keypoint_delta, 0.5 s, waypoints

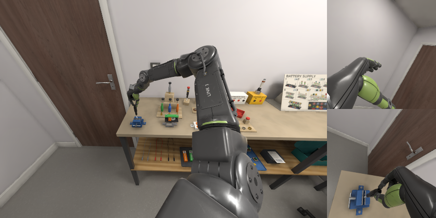R -184 379 589, -1 100 1, -88 -1 48, 3, tips 17 34 124, 16 60 125, 6 45 70, -9 42 62, -22 40 57. L -476 59 -70, -25 16 95, 90 40 17, 96, tips 15 12 123, 21 -106 124, 4 -106 125, -13 -107 122, -28 -104 102. Base. Head -53 35. Camera 1394, 0 57 82, 100 0 0

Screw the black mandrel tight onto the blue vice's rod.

R498500500507499496499500500t489498499i508502499m500500499l500500500 L499500499501500501501500501 B500500500 E501500
